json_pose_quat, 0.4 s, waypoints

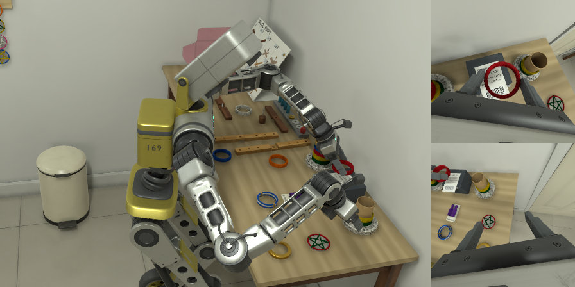R 494 -305 1004, 52 36 -78, 57 -82 0, 90. L 586 46 936, 60 -16 -78, -26 -96 0, 76. Base. Camera 16 -1391 1947, 7 83 -55, 100 -2 8
{"right": {"position": [0.494, -0.305, 1.004], "rotation": [0.099, -0.901, -0.279, -0.317], "gripper": 0.090}, "left": {"position": [0.586, 0.046, 0.936], "rotation": [0.042, 0.935, -0.126, 0.329], "gripper": 0.076}, "base": [0.000, 0.000, 0.000]}

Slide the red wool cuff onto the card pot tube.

{"right": {"position": [0.494, -0.305, 1.005], "rotation": [0.100, -0.901, -0.279, -0.318]}, "left": {"position": [0.645, -0.082, 0.918], "rotation": [0.066, 0.924, -0.188, 0.328], "gripper": 0.071}}
